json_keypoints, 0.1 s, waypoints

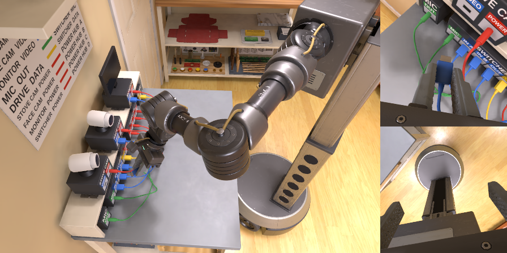R 294 -119 512, 0 0 -100, 0 -100 0, 110. L 348 690 173, 23 49 -84, 90 -43 0, 20. Base. Camera -54 916 924, 39 -50 -78, -80 -60 -1
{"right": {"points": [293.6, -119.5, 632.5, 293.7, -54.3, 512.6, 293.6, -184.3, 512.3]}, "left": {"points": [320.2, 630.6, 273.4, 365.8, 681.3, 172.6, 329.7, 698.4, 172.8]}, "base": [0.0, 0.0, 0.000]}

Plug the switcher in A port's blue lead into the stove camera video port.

{"right": {"points": [293.1, -119.8, 632.6, 293.2, -54.6, 512.7, 293.2, -184.6, 512.5]}, "left": {"points": [307.7, 695.6, 253.3, 375.9, 736.0, 162.7, 363.6, 751.8, 162.7]}, "base": [0.1, 0.0, 0.000]}
